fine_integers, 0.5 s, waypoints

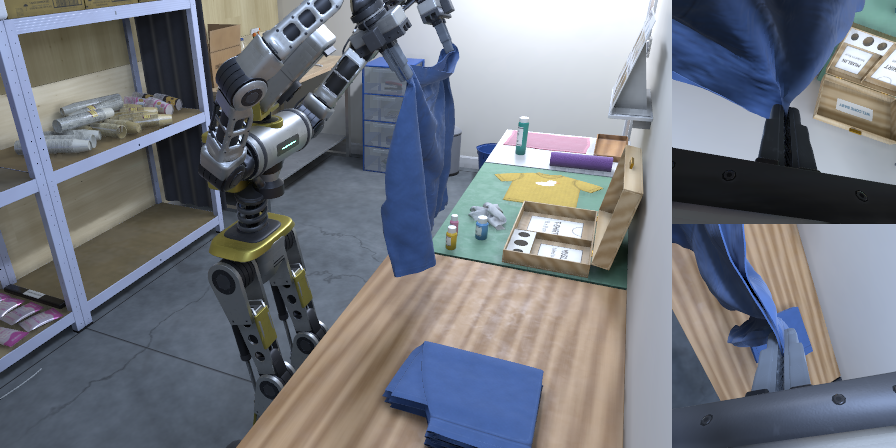R 498 -168 663, 48 22 -85, 88 -12 46, 3. L 499 170 664, 47 -13 -87, 0 99 -15, 3. Base. Camera 879 -1282 893, -40 81 -44, 90 43 -3
49787,-16785,66312,20898,19615,7720,321,49856,17042,66368,-482,26409,-2016,299,0,0,0

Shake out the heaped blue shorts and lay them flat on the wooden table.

45374,-16824,60147,20874,19550,7790,0,45526,17157,60157,-554,26364,-2015,84,-2,-1,0
